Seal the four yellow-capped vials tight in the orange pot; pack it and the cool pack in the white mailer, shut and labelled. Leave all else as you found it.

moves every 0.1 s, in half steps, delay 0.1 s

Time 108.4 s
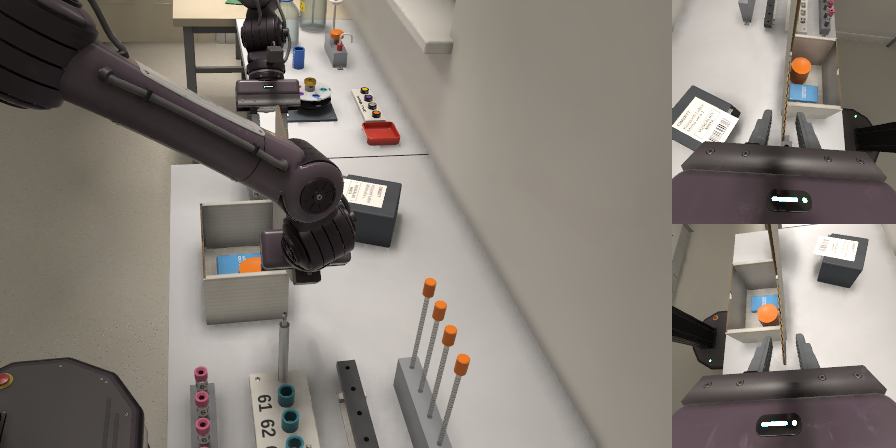C538 R496654428487574566598500519034e439554374 L483654496512575435402499482034e407575559

hold
R497498501500500500497 L496498500500500500497
R497498501 L497498501
hold
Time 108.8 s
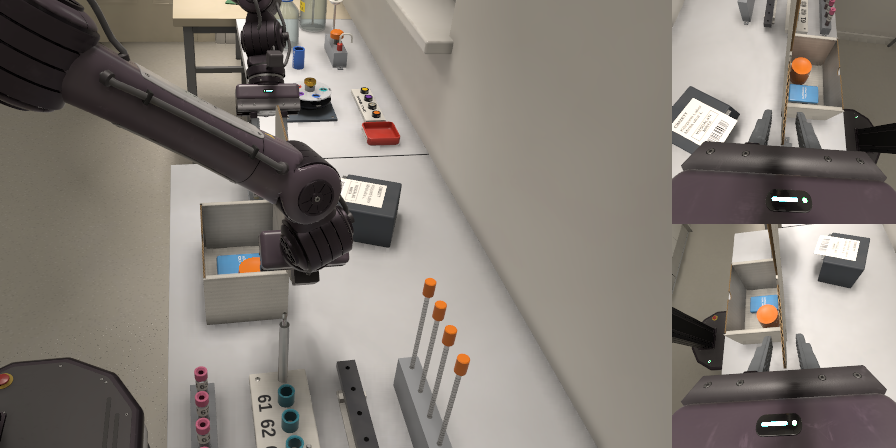C538 R496655428487574566598500519034e439555375 L483655495512575435402499482034e407575558

hold
R495496501498500499497 L496498500498500499497
hold
R497498501500500500497 L496498502501500498497
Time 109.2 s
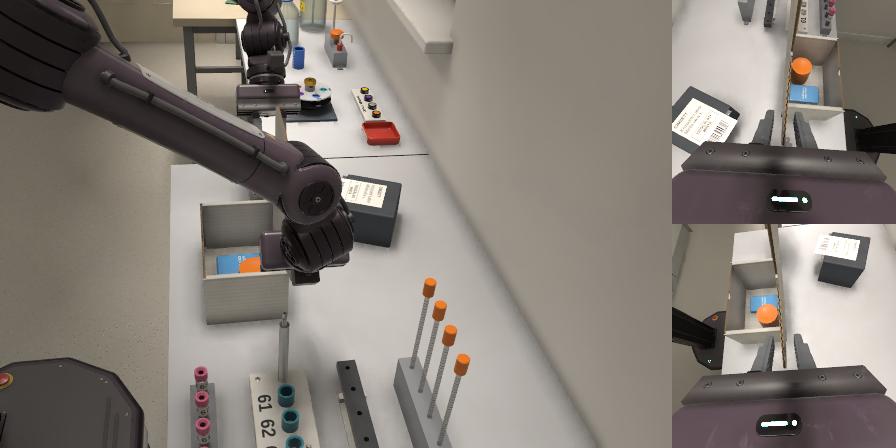C538 R495655428487574566598500519028e439555374 L483655495512574434402499482028e407575559

hold
R497498501500500500497 L497498501500500500497
hold
R496498502500500500497 L496498500500500500497
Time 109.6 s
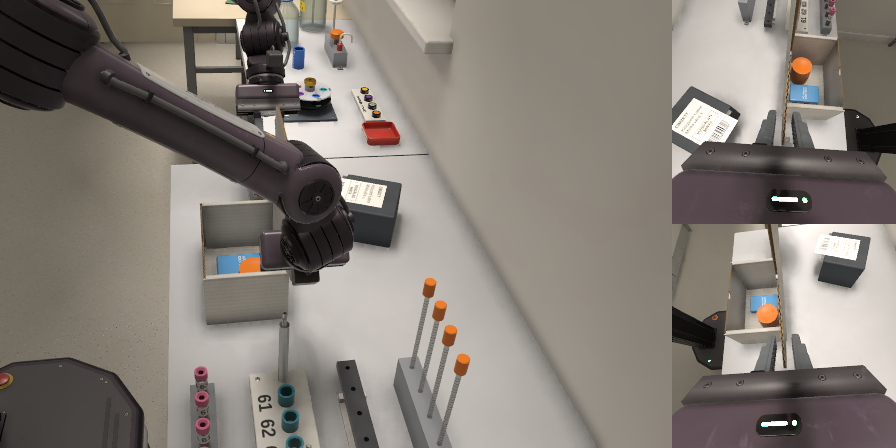C538 R496655428487574566598501519022e439555375 L483655495512575435402500482022e407575559

hold
R495498501500500500497 L496498502500500500497
hold
R497498501501500498497 L497498501500500500497
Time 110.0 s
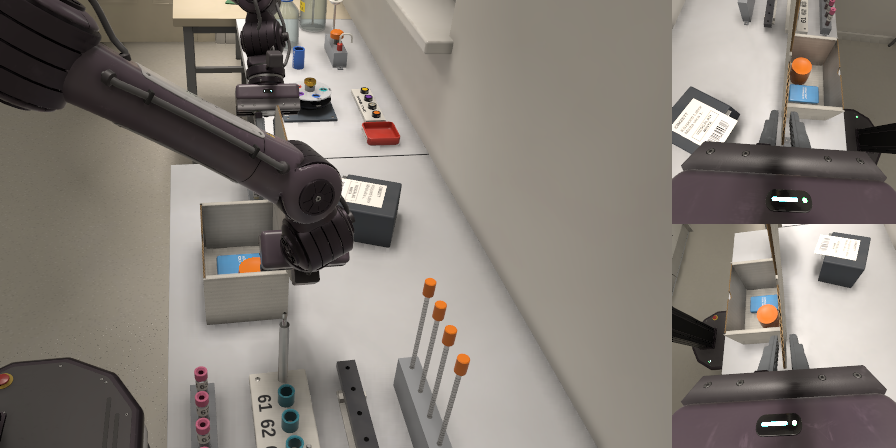C538 R495655428487574566598501519016e439555375 L483655495512575435402500482016e407575559

L496498500
R497496501500500500497 L496498500500500500497
hold
R497498501498500499497 L497498501500500500497
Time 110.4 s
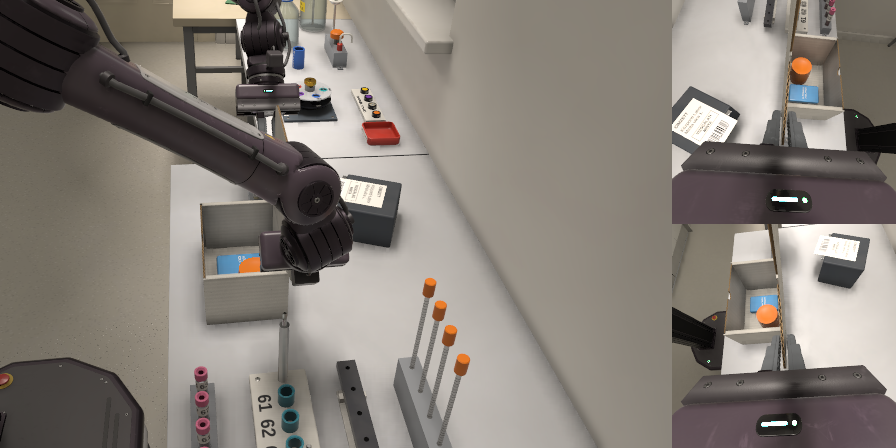C538 R496655428487574566598500519009e439555375 L483655495512575435402500482010e407575559

hold
R495498501500500500497 L497498501498500499497
hold
hold
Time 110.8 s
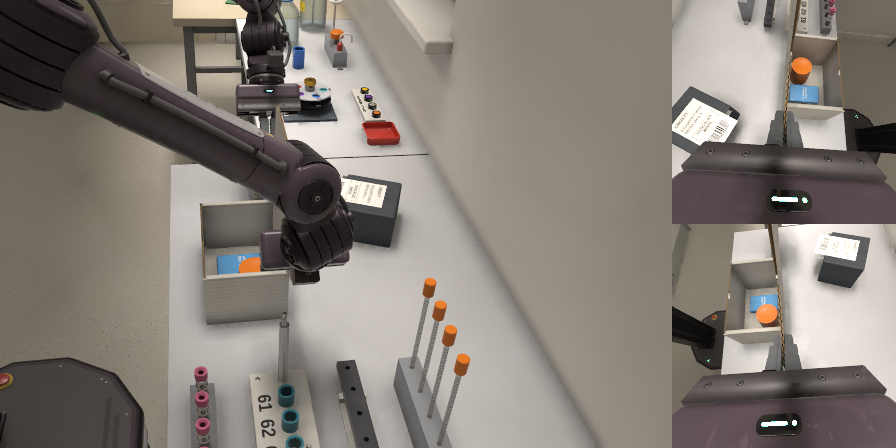C538 R496655428487574566598500519002e439555375 L483655495512575435402500482002e407575558

R497498501500500500506
hold
L496498502500500500506
hold
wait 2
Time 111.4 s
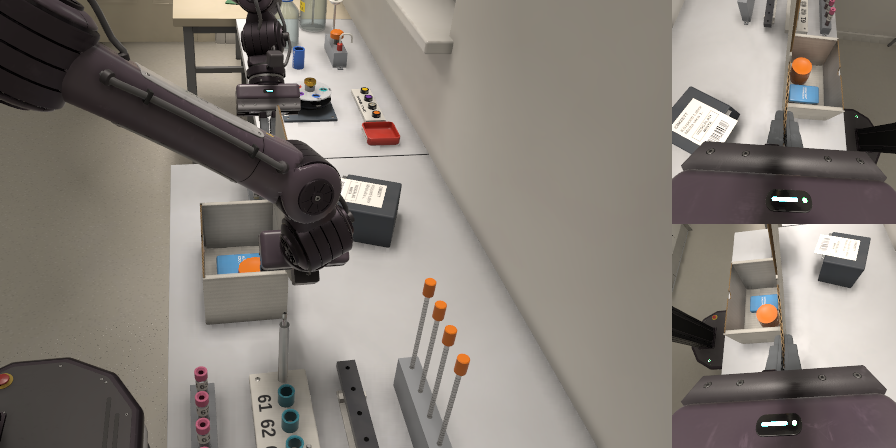C538 R496655428487574566598500519002e439555375 L483655495512575435402500482002e407575558

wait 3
R488500500500516500500 L489498499500484500500
R481500501500534500500 L481500496500468500500
R474500501500542500500 L476500493498458499506
R473500503500546500500 L477500492498454499500
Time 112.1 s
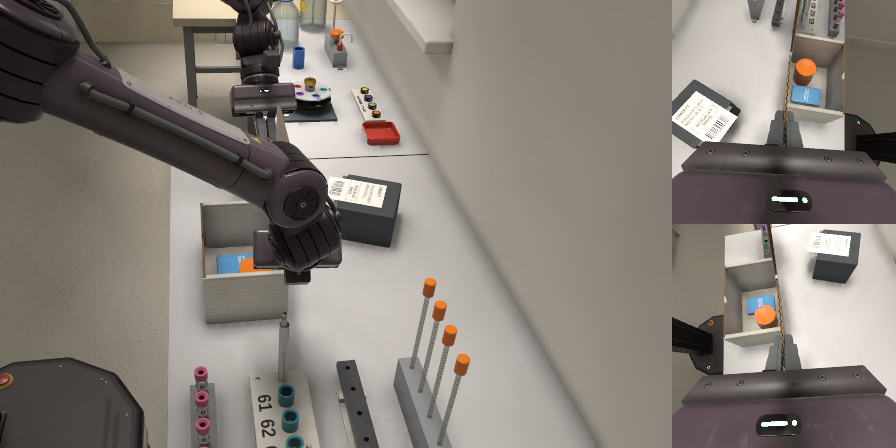C538 R494655428495575566600500507003e435555368 L482655495519575437404500470002e401578563

R476500505502548501500 L481500489498452499500
R478500506502548501500 L482500487498452499500
R479500509502546501500 L485498487497454501500
R480498511502546501500 L486498485497454501500
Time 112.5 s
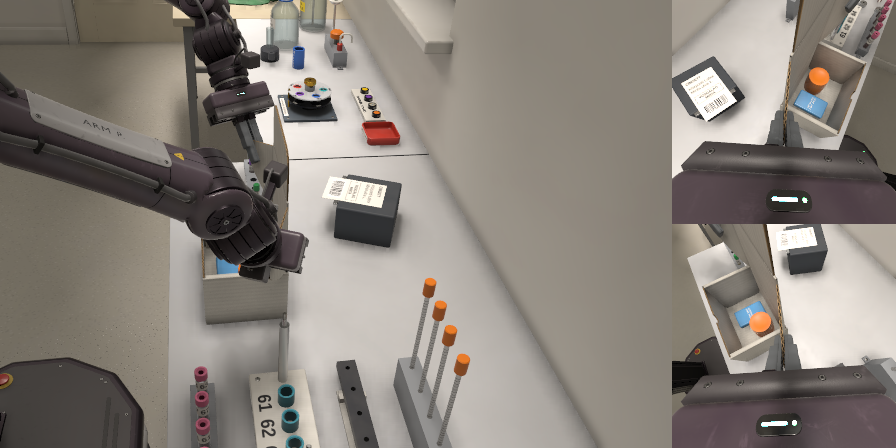C538 R489655428519575564596500471002e422556355 L477655493541575448421501439002e386584568

R481498512502546501500 L487498483498452499500
R480498514502546501500 L486498480498452499500
R480498514500546500500 L489498480498454499500
R482498515501546498500 L490498481498454499500
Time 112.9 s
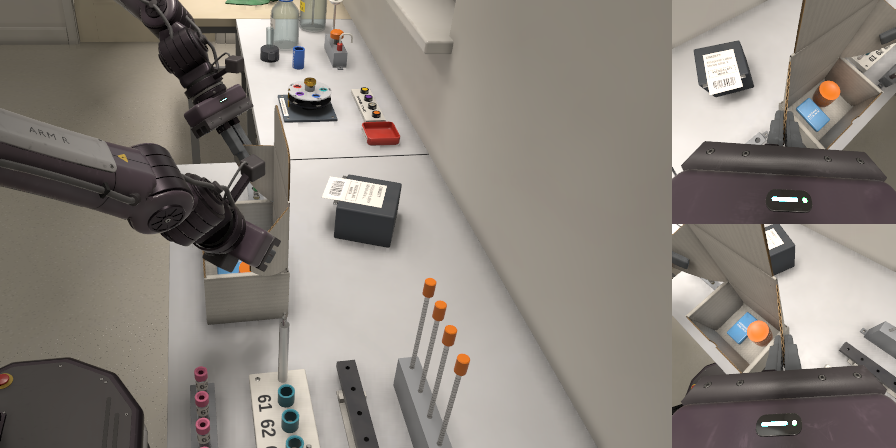C538 R486655430541575553579500439003e415557350 L475655490557575466448501415002e379590566

R485500519501544498500 L493500480498454499500
R486500520501544498500 L493500480499454497500
R486502520503544495500 L492502477499456495500
R485504522505542491500e509536524 L492504477499458490500
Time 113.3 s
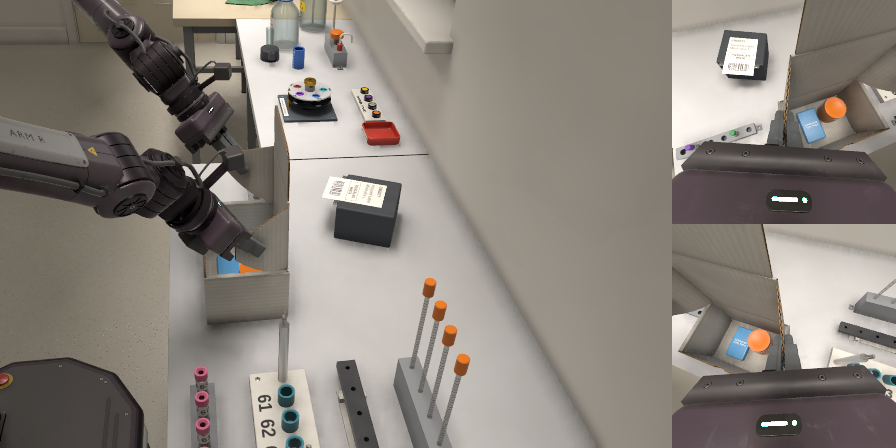C538 R482655434559574533549499413003e414564352 L473655485567574491486501401002e379596556

R484506521507540483500 L490508478500460484500
R483512518509534475500 L486512480499464477500
R480518511511522469500 L484518484502476469500
R479520504509512464500 L483522490505488464500
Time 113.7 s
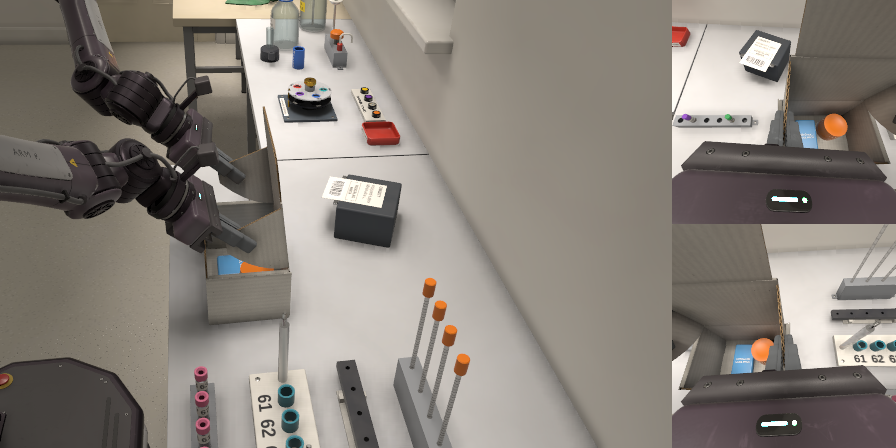C538 R479657437577562516521500402003e414575360 L471657481577563513516500401002e391597544

R480524503509506459506 L482524495506496457500
R483526502507500456500 L483528497507498456500
R486524501505498459500 L487524499508500458500
R490518501505500466500 L489520499508500466500
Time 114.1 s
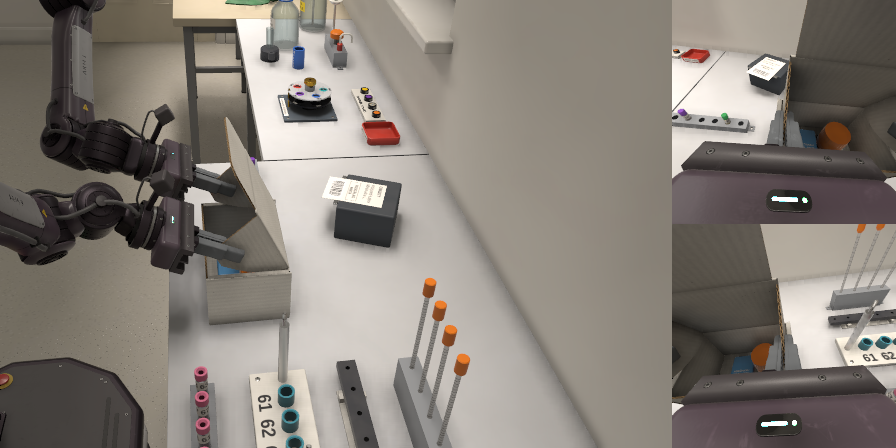C538 R475663437593534516517501401003e410590373 L467663480592535518520499402002e390601528

R494510503503500479500 L494512499505500480500
R496502502
hold
hold
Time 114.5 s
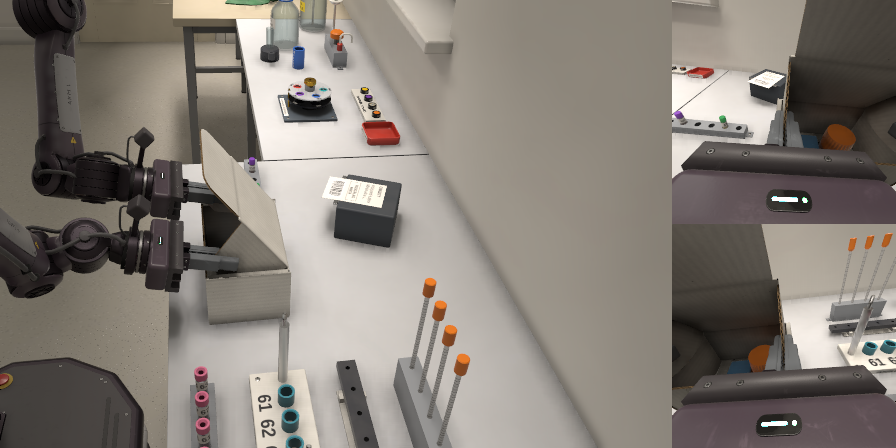C538 R474665437596522517517501401003e408594378 L467665479596522519520499402002e387603522

hold
hold
R496496502501500498513
hold
R498498503
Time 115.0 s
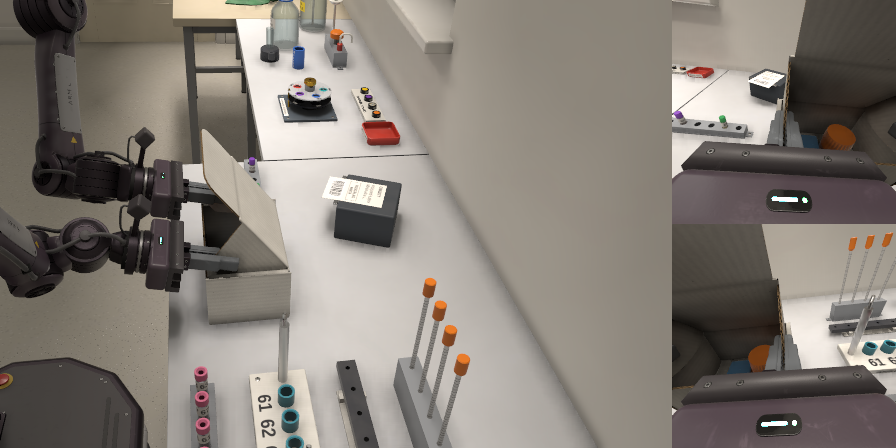C538 R475665437596522517517501401003e408594378 L467665479595523519520499402002e387603522

hold
hold
hold
hold
L497498501499500497500
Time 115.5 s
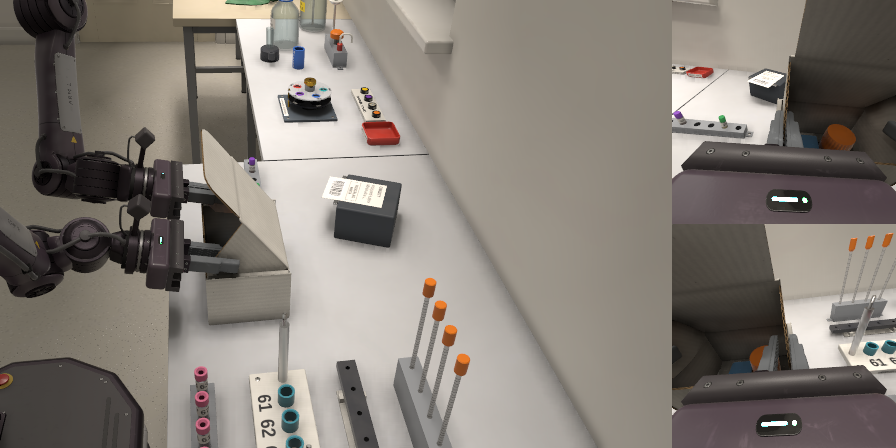C538 R475665437596521517517501401016e408595378 L467665479595523519520499402002e387603522

hold
hold
R462488494e471502479
R426474488497498501540e444500457
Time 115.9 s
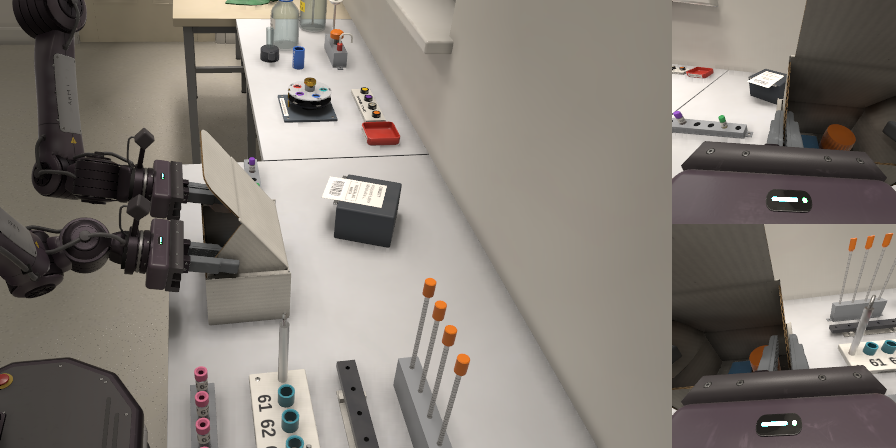C538 R474665437596521517517501401016e405595376 L467665479596522519520499402002e387603521

R414456486492492507540e453478437
R419440488484486516540
R432430494477478524540
R444422498472468530540
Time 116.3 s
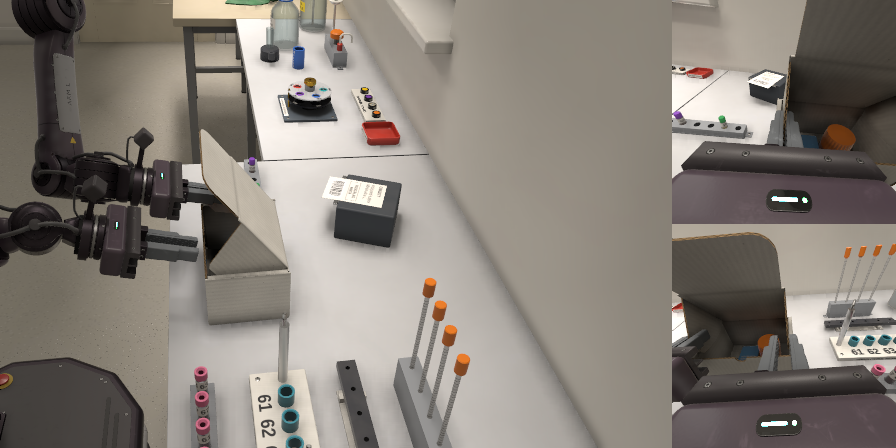C538 R456654434592532522525495403025e400585360 L466665479596522519520499402002e387603521

R452416503468462532540
R458416509470460533540
R475430516475464527540
R494446522482470520530e501406466
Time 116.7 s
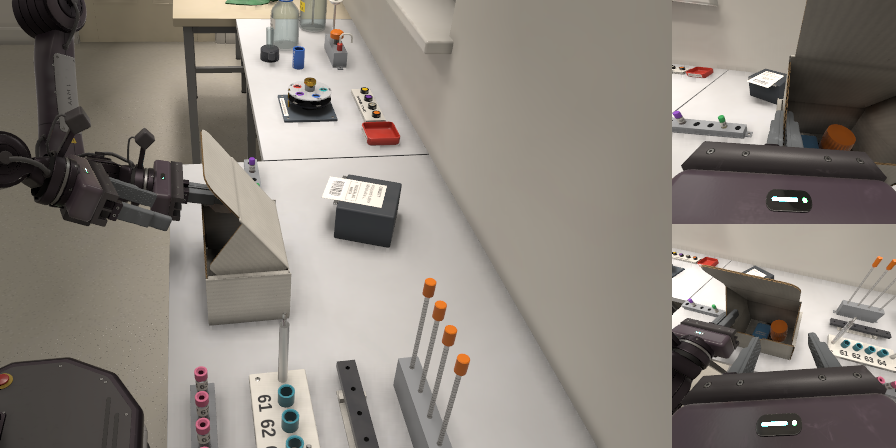C538 R447637435573559535553484417083e400558343 L467665479596522519520499402002e387603521

R505456524486474517500e501422478
R509460524487474518500
R512462523488474516500
R517462523489476515500
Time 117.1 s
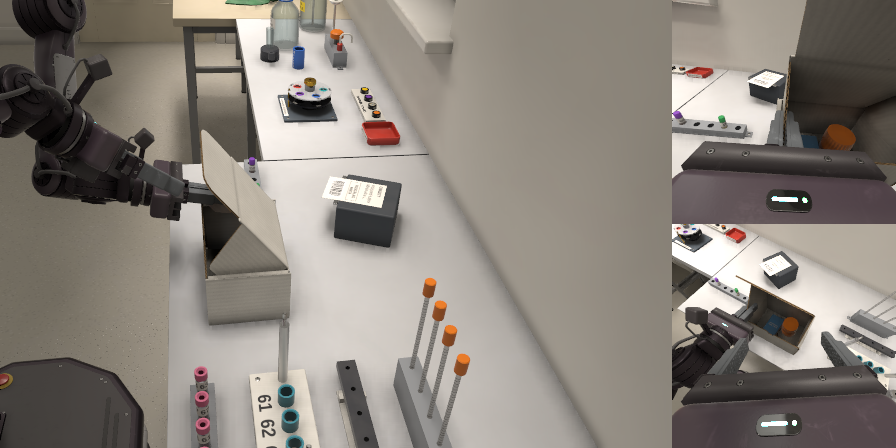C538 R448627440557571541571484431106e400545340 L467665479596522519520499402002e387603522

R518462524489476515500
R522464526488474516500
R532460537485464522500
R543456545485454526500
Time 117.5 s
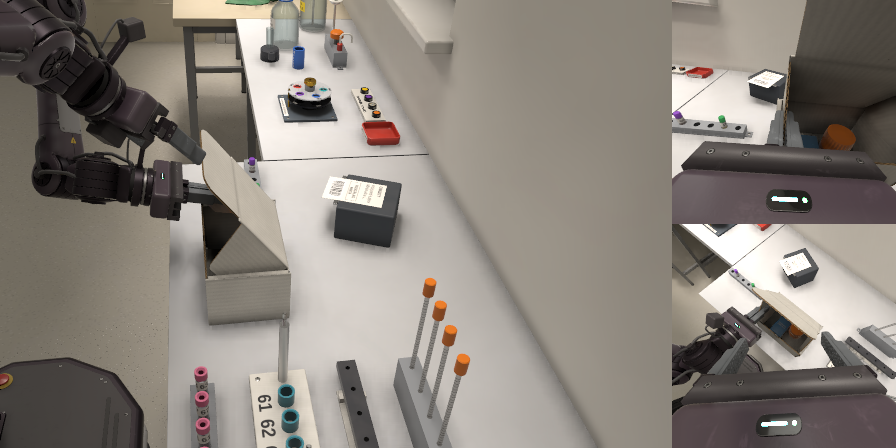C538 R453619446539580545585488448106e411545344 L467665479596522519520499402002e387603522

R556472548486448529500
R565496551489446531500
R566514549495448529500e605498603
R565522548499450527500e593478611
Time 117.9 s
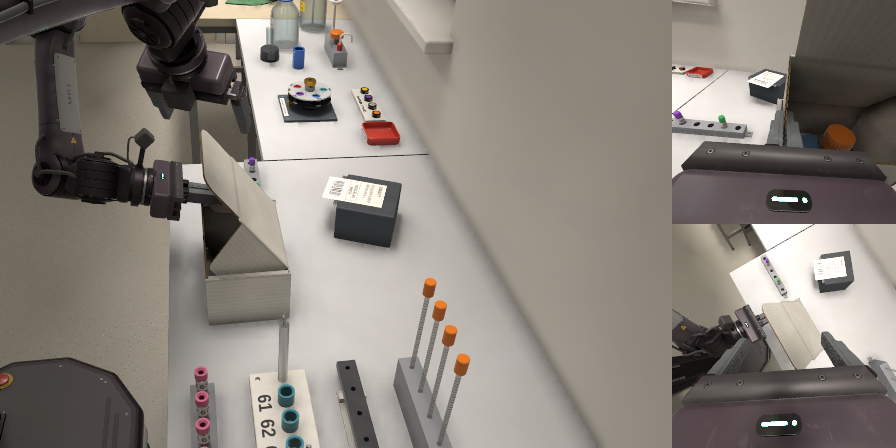C538 R467615457502589546599506485106e433546363 L467665479596522519520499402002e387603522

R559532538501456523500e582480618
R551544531501464519500e563492619
R532552521502476513500e538512595
R514556508e514520552
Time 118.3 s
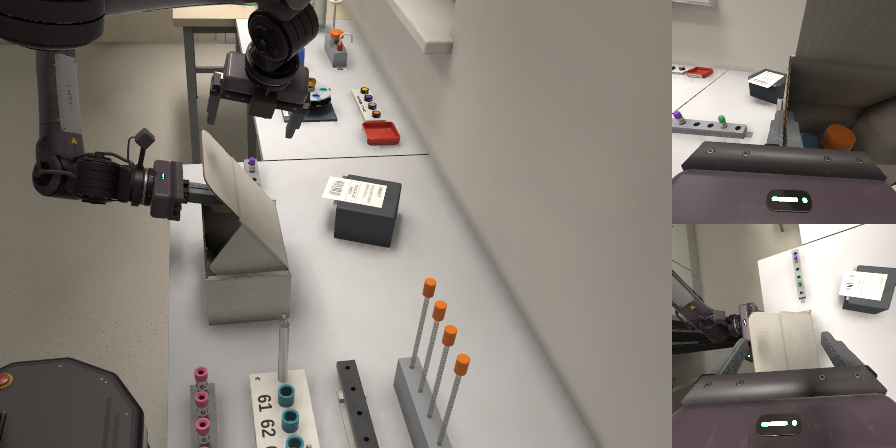C538 R478622464475587543597521514106e445543382 L467665479596522519520499402002e387603522

R500542500e503516520
R497518498
hold
hold
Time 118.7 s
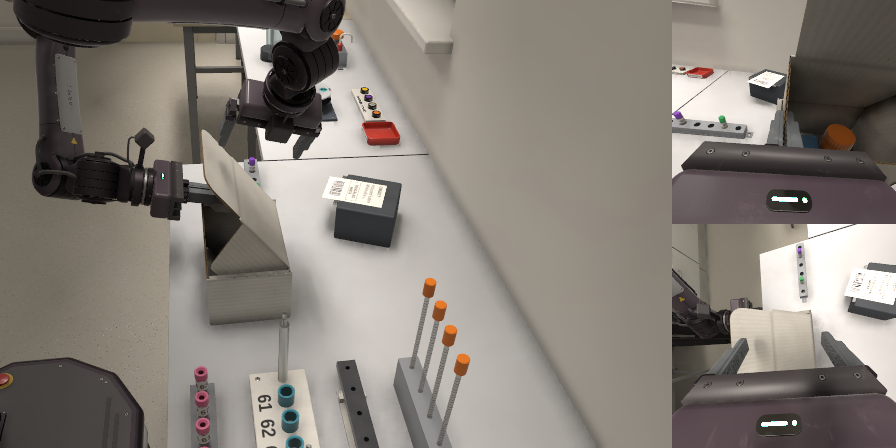C538 R480631465471586543595523519106e447546388 L467665479596522519520499402002e387603521

hold
hold
hold
hold
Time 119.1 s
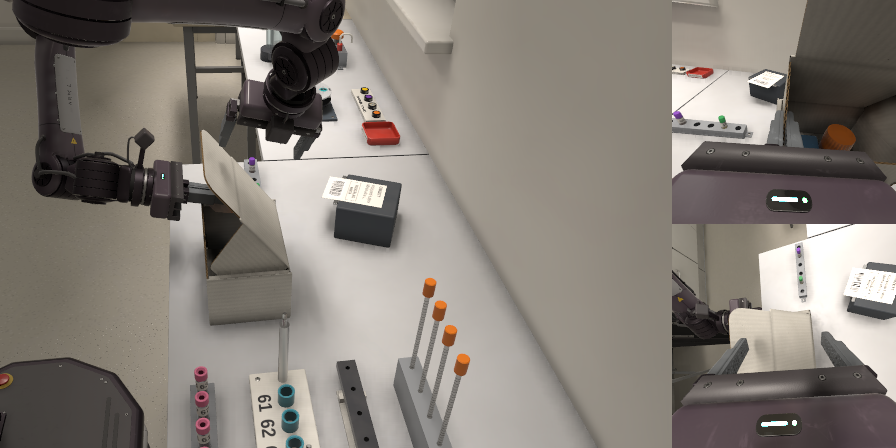C538 R481631465471586543596523518106e447546388 L467665479596522519520499402002e387603521

hold
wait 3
R480508498499500497500
R464522495
R459532495
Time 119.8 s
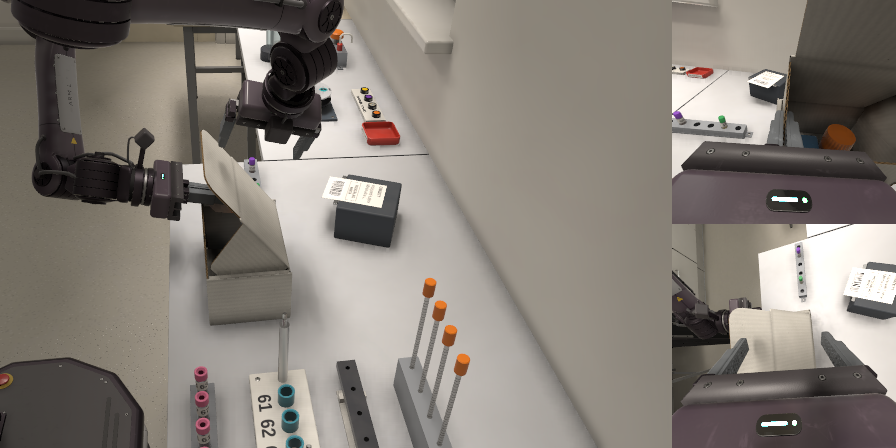C538 R479632465472586542596522518106e447547386 L467665479596522519520499402002e387603521

R465534496
R472540496
R480546498
R491550500
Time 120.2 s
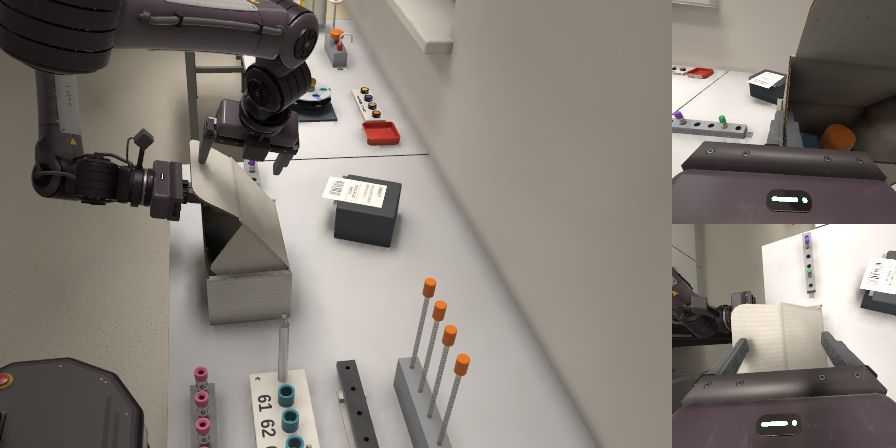C538 R472639463472586543596523518106e444551383 L467665479596522519520499402002e387603521

R501550503
R510548503
R518542505499500497497
R511528504498500503500
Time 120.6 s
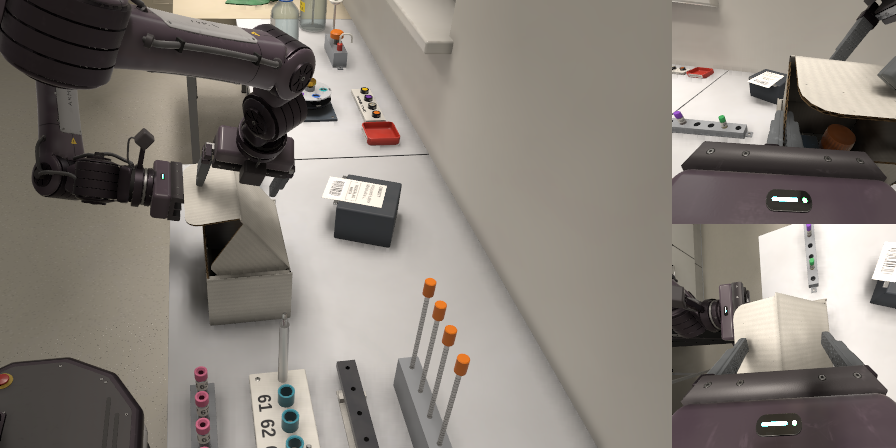C538 R473651463471586542595523518106e445556388 L467665479596522519520499402002e387603521

R503516502498502512500
R497512501495502520500
R495510501496500523500
R495508501496500519500
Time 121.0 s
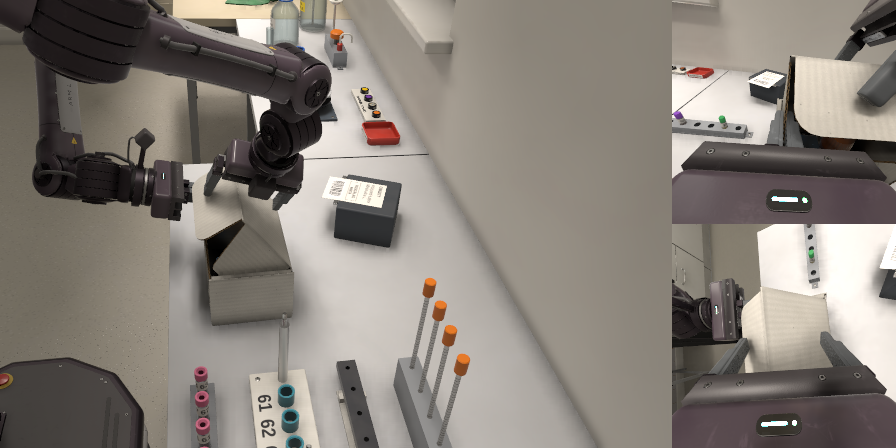C538 R473655463460583540592536517103e447558400 L467665479596522520520500402002e387603521

R496506502498500512500
R498502503499500506500
hold
hold
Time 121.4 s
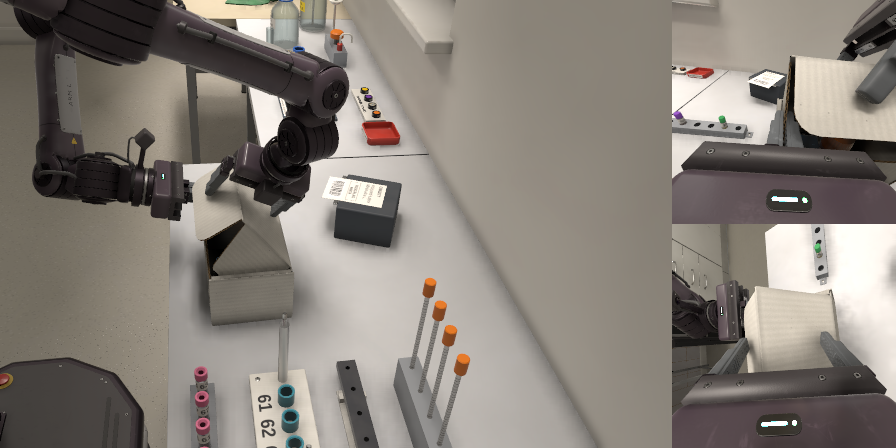C538 R473656463453579539588544517104e447559407 L467665479596522519520499402002e387603521

R496500500 L496498500498502499510
hold
hold
hold
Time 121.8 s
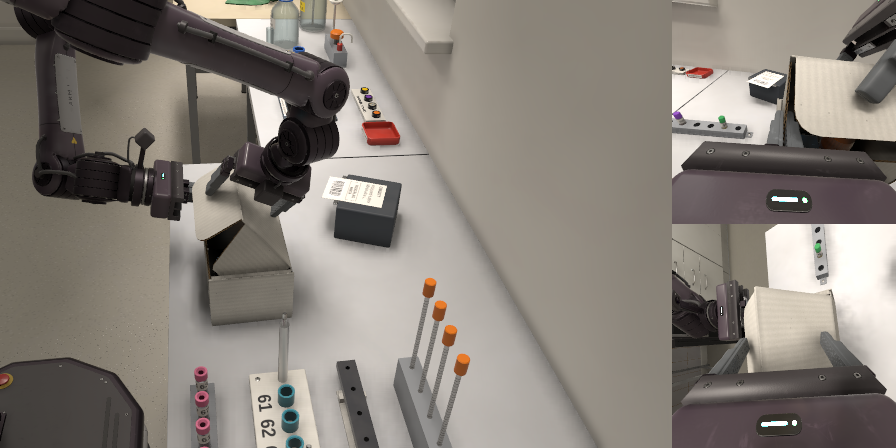C538 R473656463453579539588544517104e447559407 L467665479596522519519499402008e387603521

L498498503500500500500
hold
L499498502
hold
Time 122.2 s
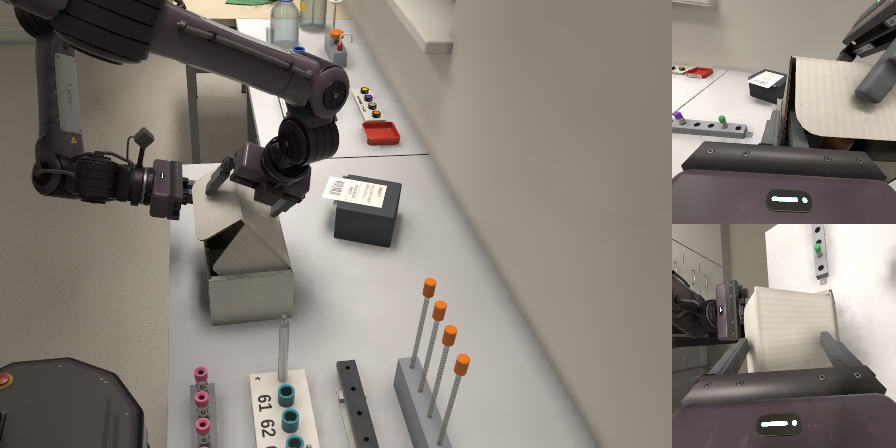C538 R473656463453579539588544517104e447559407 L467665479596522519519499402012e387603522

hold
L472492496
L443484486e453518506
L428480485e408532508
L431478493500502500500e398528513
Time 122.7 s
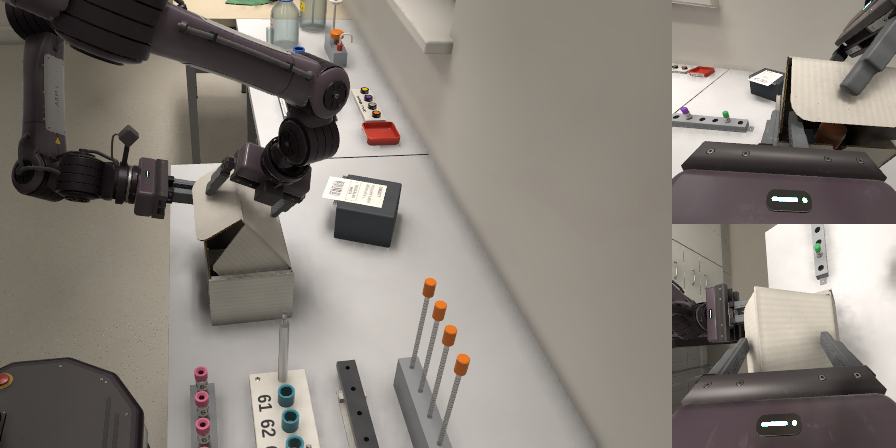C538 R473656463453579539588544517104e447559407 L457662477596523518519499402012e377607523

L458488513501512503500e434510552
L491500532501524507500e472494590
L519508539500530512500e494482603
L536512534500528512500e513476590
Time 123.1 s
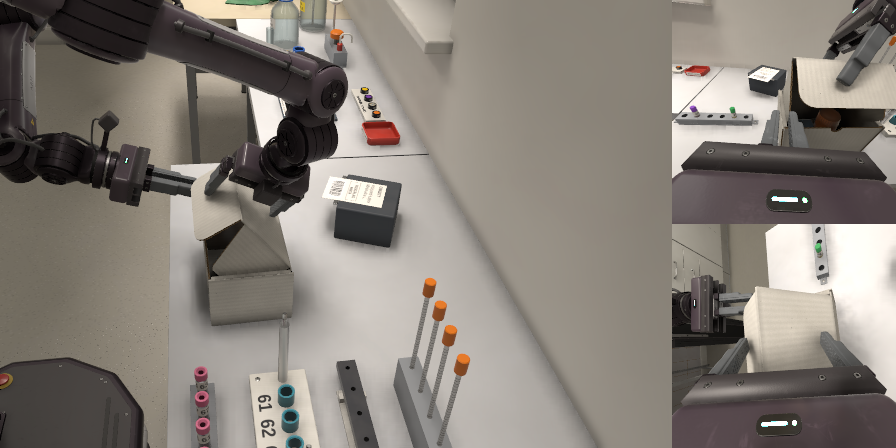C538 R473656463454579539588543517104e447559408 L452662480596527507507500400012e367607534

L550516521501518507500e527482545
L557518509e532492504
L540518502
R496500500501500498486 L516518500
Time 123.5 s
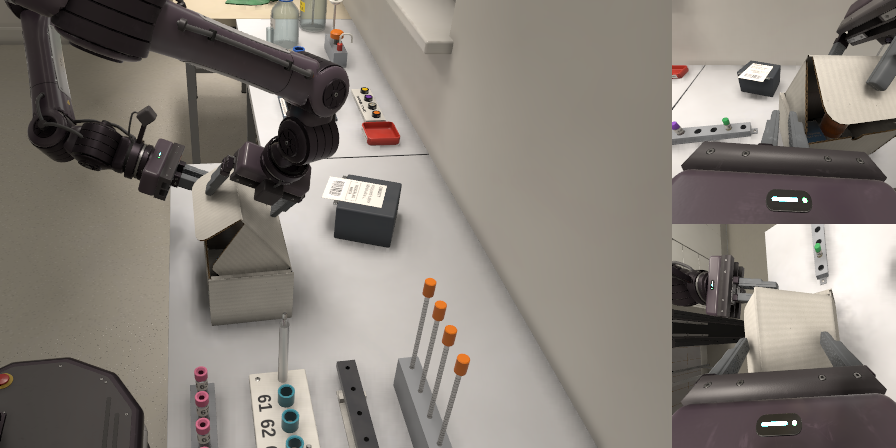C538 R473656464453579539588544517104e447559408 L464666485595531497497500400012e373604544

R498504499500496491500 L501514498
R501508498502494485477 L498510499
R503512499505496480500 L497508501
R507514499505498475472
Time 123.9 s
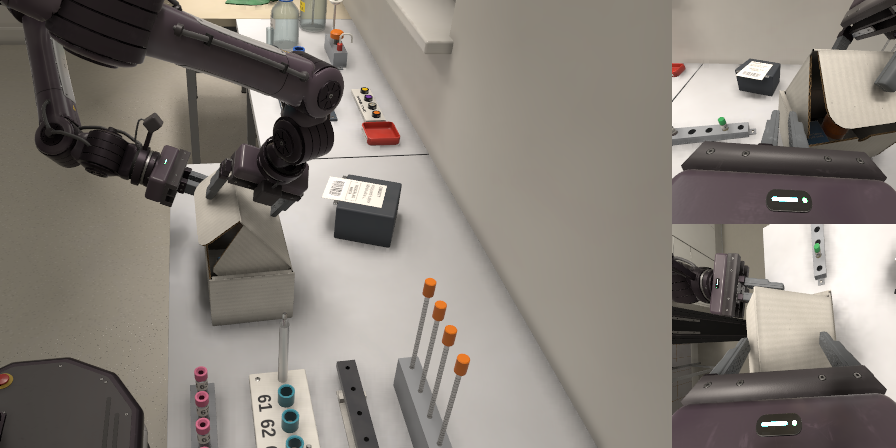C538 R474657464460583539592534520087e447559402 L465668484595530497497500400012e373604542

R504514500505500480500
R500512500504500484500
R502508501501500489500
R502504501
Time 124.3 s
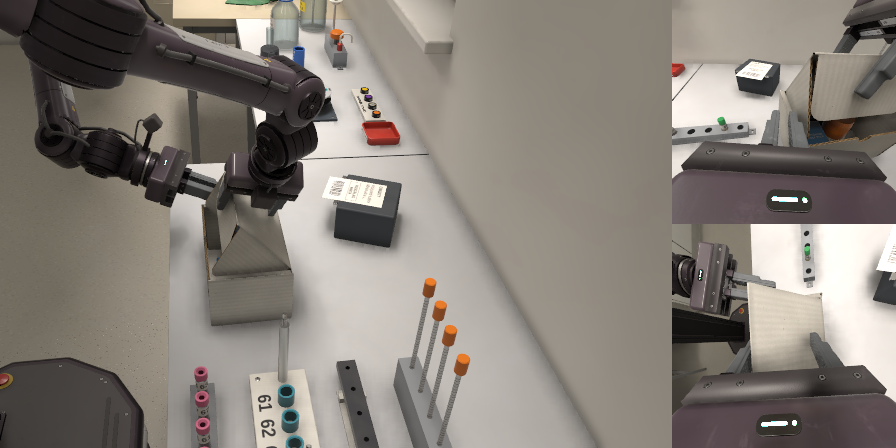C538 R475659464471586542595522521073e445560394 L465668484595530497497500400012e373604542

hold
hold
hold
R497506498502500492500
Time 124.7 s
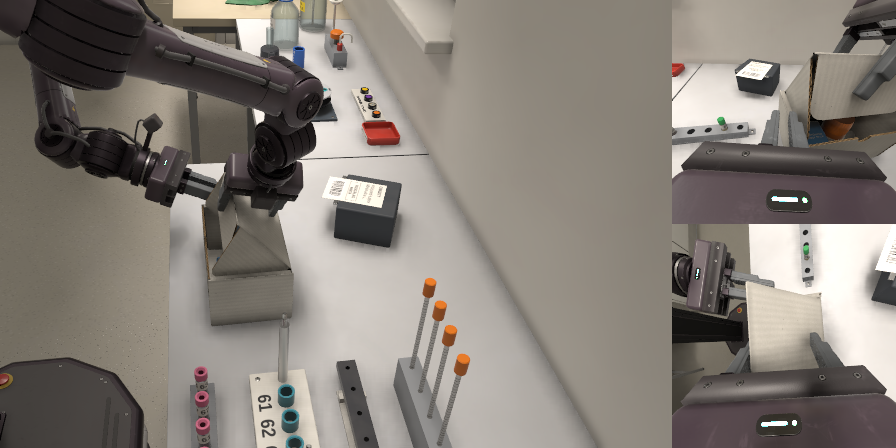C538 R475660464471586541595522521073e445560394 L465668484595530497497500400012e373604542

R494510499504500484500
R492512498504500481500
R489514499504500481500
R489514499504500481500
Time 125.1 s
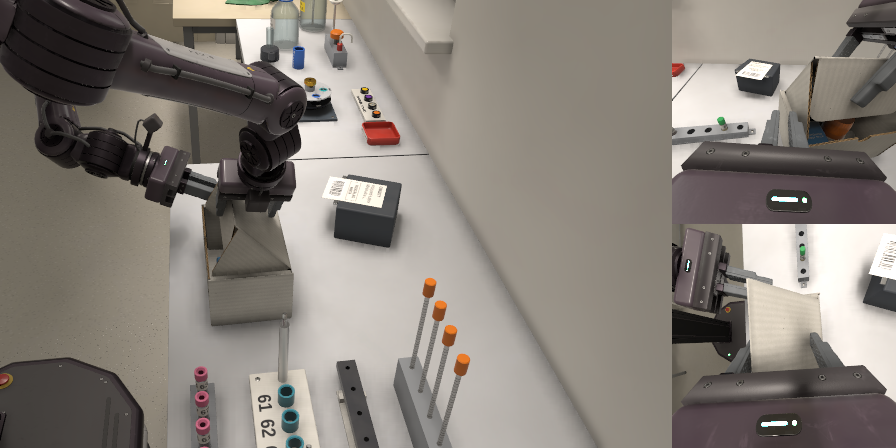C538 R474661464483588544597508521074e442561386 L465668484595530497497500400012e373604542

R488514498503500483505
R488514498503500486500
R486514497502500488509
R483514497500500491500
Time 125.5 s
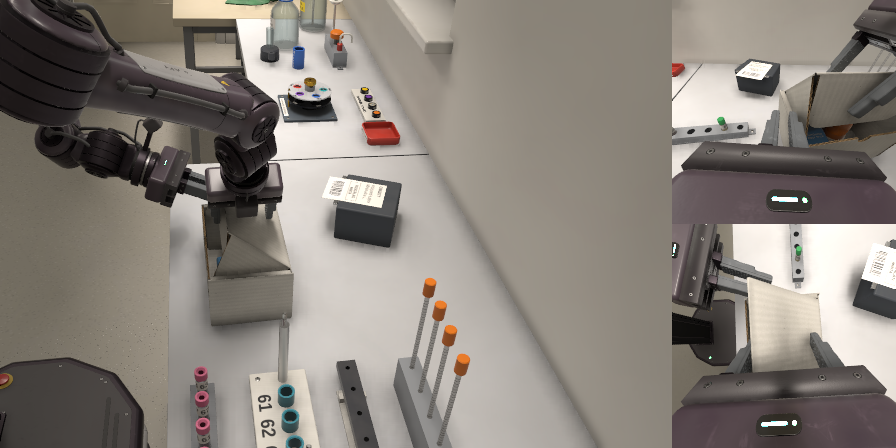C538 R474663463494588547598496521074e440562381 L465668484595530497497500400012e373604542

R481514496499500497523
R475514495500498504500
R469512494498498512500
R480510495496500516500
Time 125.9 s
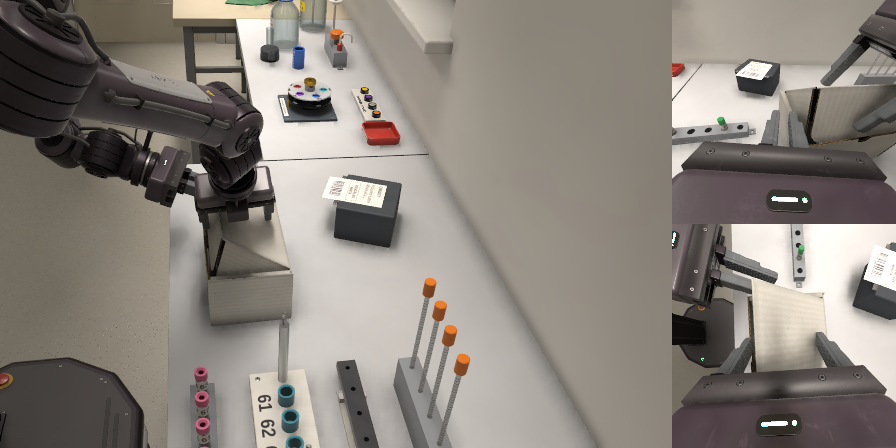C538 R471665463496588548597493521097e438563378 L465668484595530497497500400012e373604542

R486510497494500519500
R486510497494498519500
R488512498496500516500
R490514497
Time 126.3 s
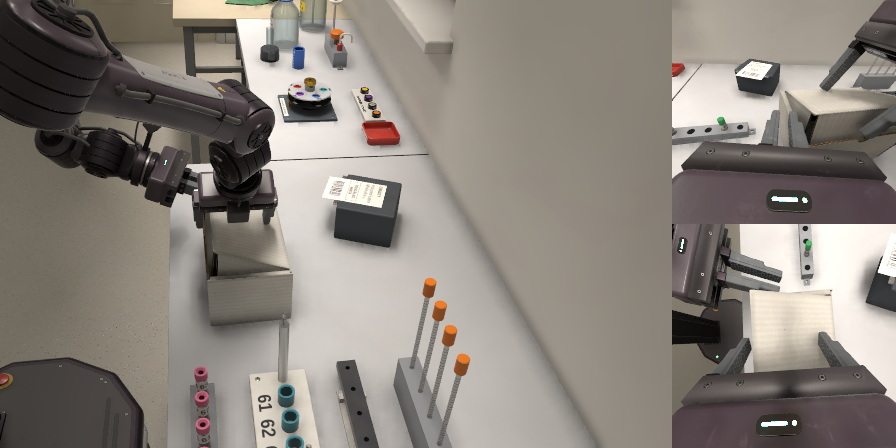C538 R470666463487588545598504521097e440563382 L465668484595530497497500400012e373604542

R492516498
R492514498
R494514499
hold
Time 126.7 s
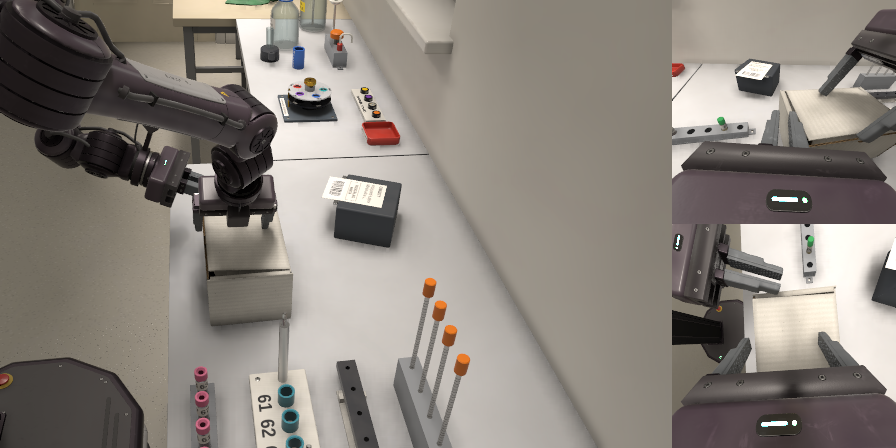C538 R469668463486588545598505521097e440564383 L465668484595530497497500400012e373604542

hold
hold
R492476498498502503460 L497478510496498502517
R488452498501510503460 L501456519487494506500
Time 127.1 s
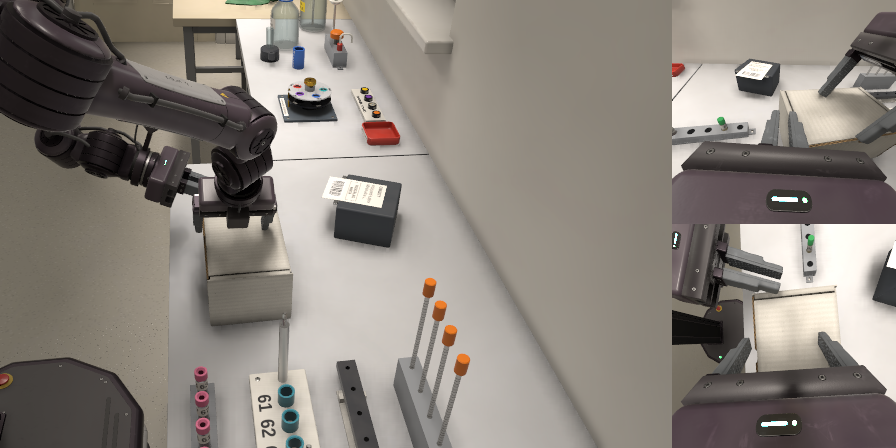C538 R469668462486588545598505521097e440564383 L465668484595531497497499400012e373604542

R487456499507532495460 L528470532462484510500
R482476499510552490460 L554506542437476517500
R480488495514560487460 L568522546426472520500
R482490495514562487460 L573526546424470521500
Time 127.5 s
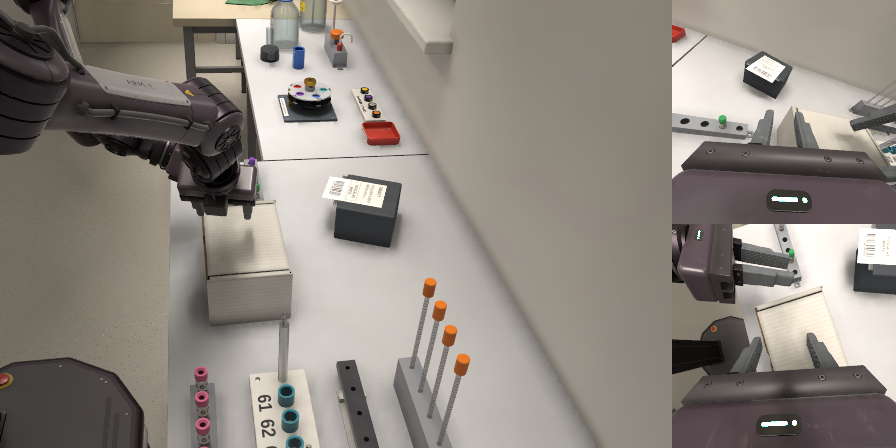C538 R466660462508585552599499487057e430564367 L476665493591541497515459410029e372602549

R482492495514562487460 L573528546424472521500
R482492495515562486460 L573526546424472521500
R481492494514562487464 L573526546424470521500
R480492491514562487500 L569524544426472520500
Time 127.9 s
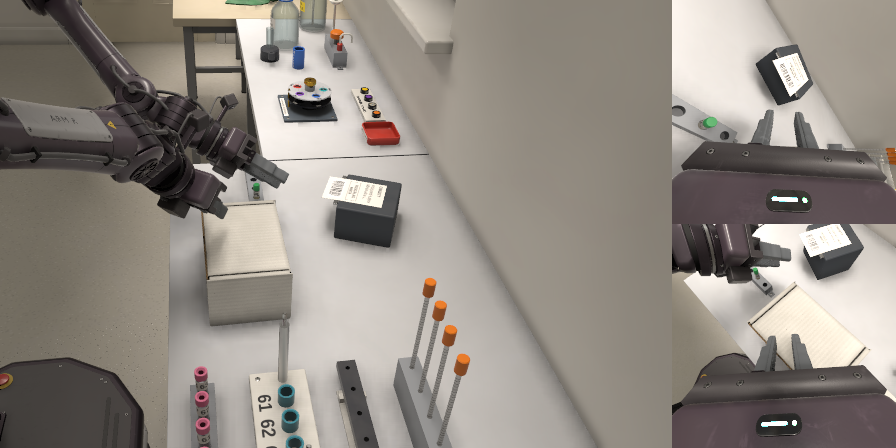C538 R463659460537578551585494447014e421567360 L490671502586550491538425445029e374602549

R481492489513562485500 L558518535437476517500
R479492488513562485500 L542514526454482513500
R477492487512562486500 L523506513474490506500
R477492487512560486500 L504500505492498502500
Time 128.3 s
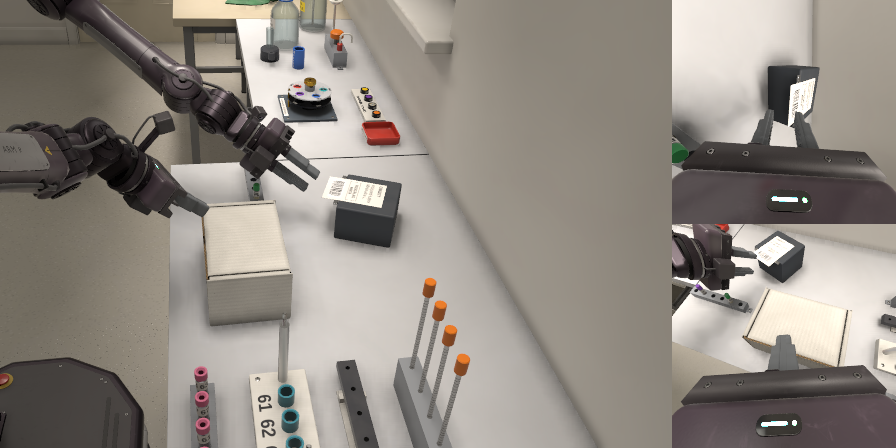C538 R458657457564569534550495414000e414576360 L503675509582554483553416487029e381601544

R481494489511550488500e474572559
R484496491508536491500e471558550 L497498501
R491496495503520495500 L497500498500500500500
R497496501500508496500 L498498499
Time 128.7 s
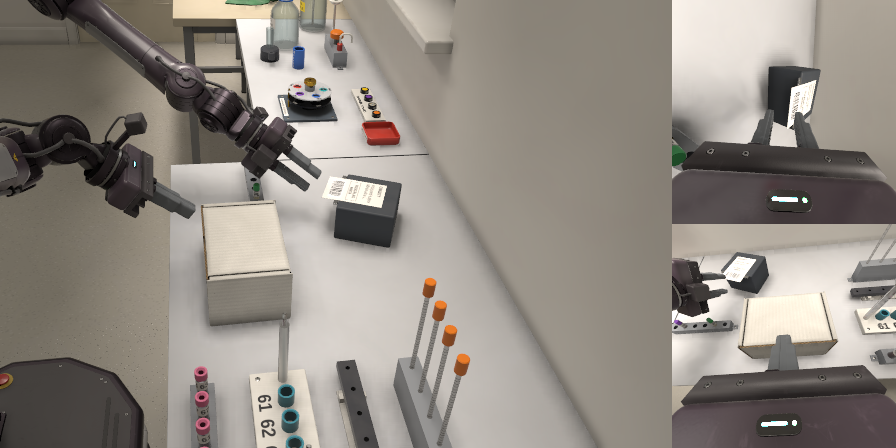C538 R454656455577563514518500402000e408591372 L502675509582554482553416489029e382601544

R502498501499502497500
hold
hold
hold
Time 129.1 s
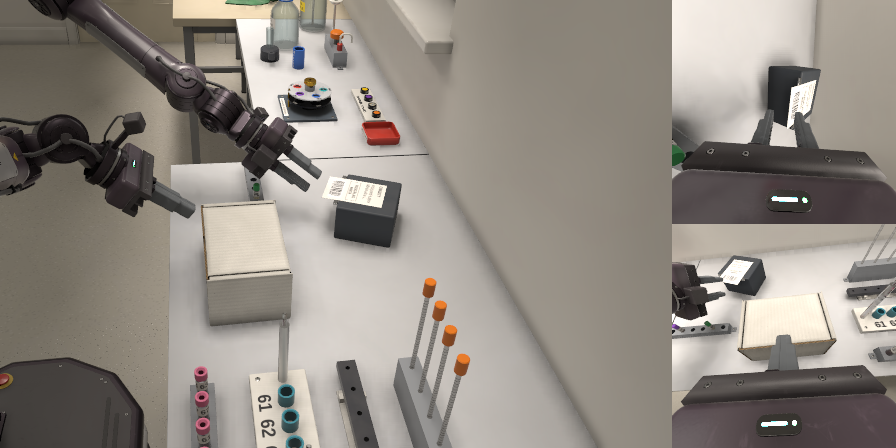C538 R455656455577562513517500402000e408591373 L503675509582554482553416489029e382601544

hold
hold
R497500501 L497498498
hold
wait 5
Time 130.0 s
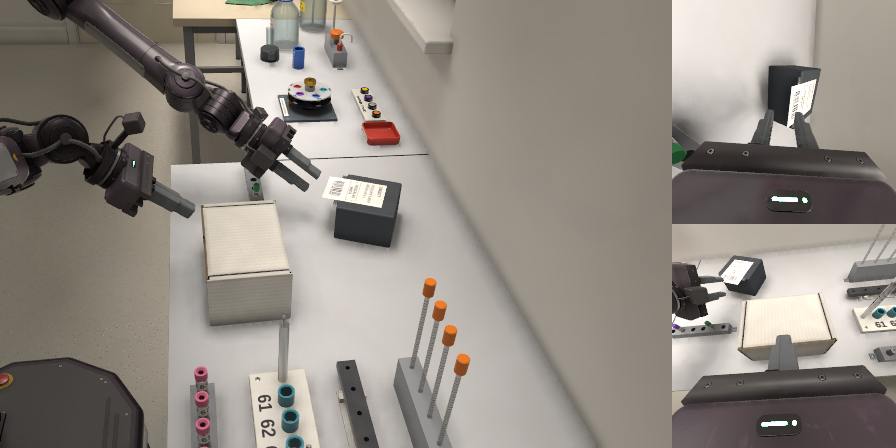C538 R455656455577562513517500402000e408591373 L502675509582554482553416489029e382601544

L512500500
L527500497500498500500
L532500495
L528500495
